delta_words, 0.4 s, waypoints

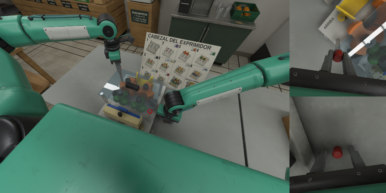R 118 551 195, 1 100 0, 93 -1 -37, 52. L -146 392 444, 0 100 0, 20 0 -98, 23. Base. Camera 1387, 0 84 54, 100 0 0

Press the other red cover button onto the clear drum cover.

R down 1 tipaway 0 close 37 L left 1 up 3 near 1 tipaway 0 close 23 B500500500
